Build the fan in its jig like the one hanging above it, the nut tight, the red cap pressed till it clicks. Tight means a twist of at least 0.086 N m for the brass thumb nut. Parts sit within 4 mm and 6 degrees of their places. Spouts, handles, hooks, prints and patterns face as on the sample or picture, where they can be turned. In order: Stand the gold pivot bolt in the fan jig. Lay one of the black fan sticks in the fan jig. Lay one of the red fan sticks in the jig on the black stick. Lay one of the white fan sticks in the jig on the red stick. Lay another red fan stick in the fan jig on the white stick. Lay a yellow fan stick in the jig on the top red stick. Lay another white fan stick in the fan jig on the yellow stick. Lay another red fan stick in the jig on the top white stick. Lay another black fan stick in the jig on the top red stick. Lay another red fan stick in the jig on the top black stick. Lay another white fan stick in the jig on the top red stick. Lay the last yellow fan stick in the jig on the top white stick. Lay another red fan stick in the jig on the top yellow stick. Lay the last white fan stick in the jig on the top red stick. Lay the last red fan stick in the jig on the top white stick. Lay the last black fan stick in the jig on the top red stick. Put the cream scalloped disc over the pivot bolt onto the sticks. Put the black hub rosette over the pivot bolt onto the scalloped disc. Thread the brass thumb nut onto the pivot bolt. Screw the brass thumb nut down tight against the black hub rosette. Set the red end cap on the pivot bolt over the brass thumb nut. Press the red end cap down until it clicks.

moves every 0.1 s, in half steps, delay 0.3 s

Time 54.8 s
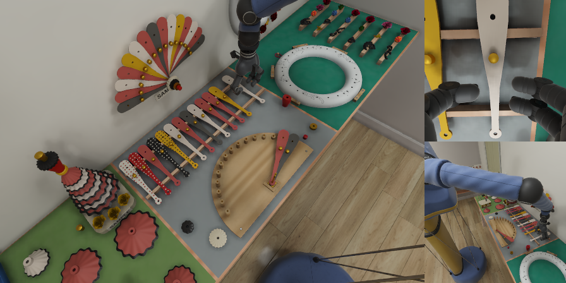C559 R520698433500600500575500566040t500468658i515531660m485530660e600542403

R499508499t500502500i500495500m500495500
R500502497t500502500i500495500m500495500
Rt500503500i500495500m500495500
Rt500503500i500495500m500495500
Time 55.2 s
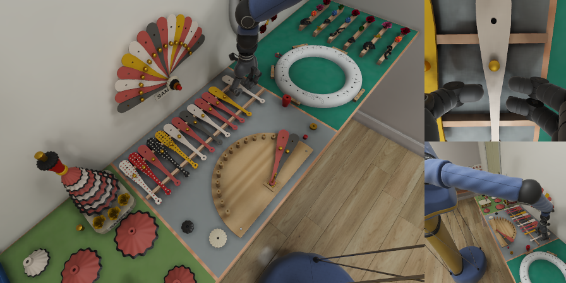C559 R519703434500600500575500567030t500473658i515526660m485525660e597545402

Rt500504500i500495500m500495500
Rt500504500i500495500m500495500
Rt500504500i500495500m500495500
Rt500499500i500500499m500495500
